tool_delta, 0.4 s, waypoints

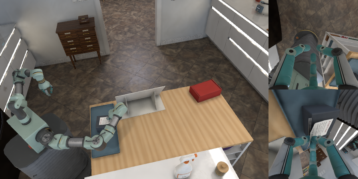R -302 1260 900, -51 82 26, -73 -58 37, 1, tips 0 -14 143, 4 -1 145, -6 2 145. L -874 1195 1158, 0 100 0, 62 0 79, 22, tips 0 19 147, 16 -9 147, -16 -9 146. Base. Camera 1370, -6 72 69, 100 8 0

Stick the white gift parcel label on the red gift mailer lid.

R506543457500500500505t500505498i484495491m515492490 L500500500500500500501t500500500i501499500m500499500 B500500500
